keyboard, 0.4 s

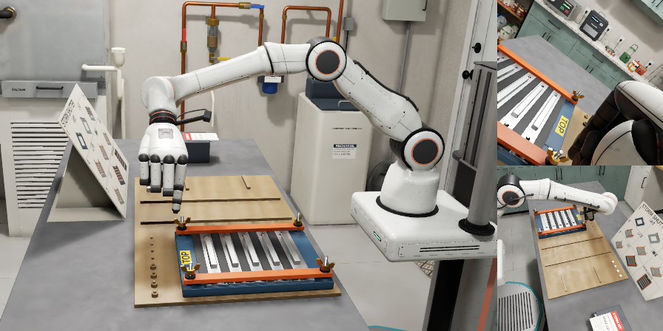R -142 542 1214, 5 97 -24, 17 -24 -95, 0, tips 30 63 114, 25 68 177, 9 62 106, -14 57 94, -31 55 85. Base. Camera 645, 2 34 94, 100 -5 0

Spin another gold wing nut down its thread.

> d12 f16 w19
